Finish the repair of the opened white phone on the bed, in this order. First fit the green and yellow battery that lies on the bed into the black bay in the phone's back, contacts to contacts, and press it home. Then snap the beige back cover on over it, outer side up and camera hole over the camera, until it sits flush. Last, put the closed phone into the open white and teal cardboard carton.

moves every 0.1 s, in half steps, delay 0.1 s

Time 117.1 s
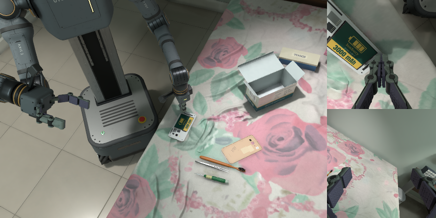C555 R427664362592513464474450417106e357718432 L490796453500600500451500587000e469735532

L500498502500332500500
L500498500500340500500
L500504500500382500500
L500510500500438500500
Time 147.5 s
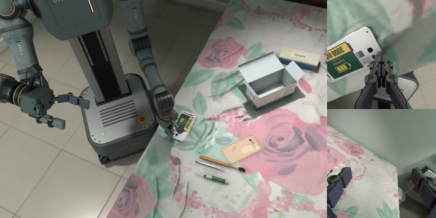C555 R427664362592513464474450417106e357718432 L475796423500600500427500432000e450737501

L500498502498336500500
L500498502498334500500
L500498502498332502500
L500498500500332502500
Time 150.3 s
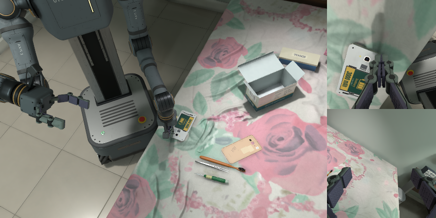C555 R427664362592513464474450417106e357718432 L475797423500600500400500510000e450737501

L500502502500666498500
L500502502500668498500
L500502502502668500500
L500502502502670500500
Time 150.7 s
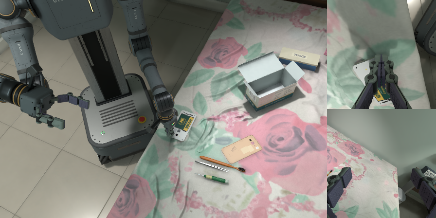C555 R427664362592513464474450417106e357718432 L475797423501600499433501574000e450737501

L500502502502670500500
L500502502502670500500
L500502502500670498500
L500502502500670498500
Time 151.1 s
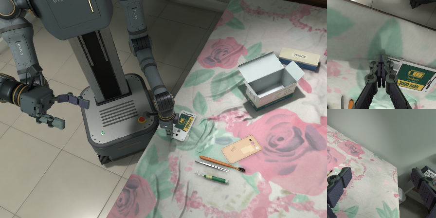C555 R427664362592513464474450417106e357718432 L475797423500600499526500596000e450737501

L500502502500670498500
L500502502502670498500
L500502502502670498500
L500502502502670498500
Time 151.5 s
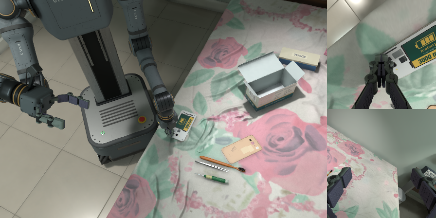C555 R427664362592513464474450417106e357718432 L475797423501600499592500540000e450737501

L500502502502670500500
L500502502502670500500
L500502502502670500500
L500502502500670500500
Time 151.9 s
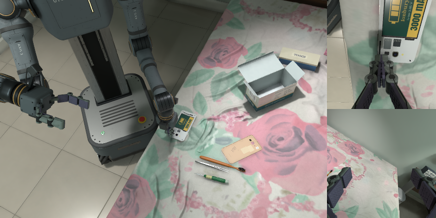C555 R427664362592513464474450417106e357718432 L475797423500600500588500453000e450737501

L500502502500670498500
L500502502500670498500
L500502502500670498500
L500502502500668500500
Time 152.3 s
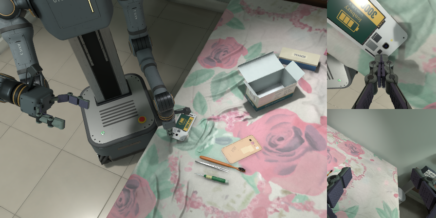C555 R427664362592513464474450417106e357718432 L475797423501600500518500402000e450737501

L500502502502668500500
L500502502502660500500
L500502502500620500500
L500502502500572500500
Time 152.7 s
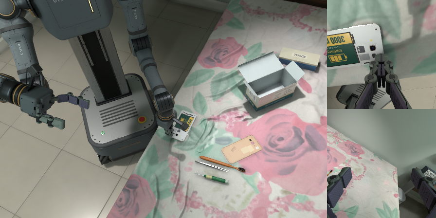C555 R427664362592513464474450417106e357718432 L475797423500600500435500424000e450737501

hold
hold
hold
hold
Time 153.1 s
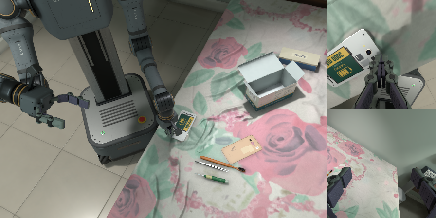C555 R427664362592513464474450417106e357718432 L475797423500600500415500447000e450737501

L500496502
L500492502500494500500
L500490502500452500500
L500492502500404500500
L500494502498364500500
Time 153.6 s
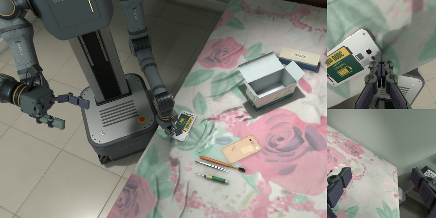C555 R427664362592513464474450417106e357718432 L475797423500600500418500443000e450737501

L500498502498344500500
L500498500498336500500
L500498500500334502500
L500498500500332502500
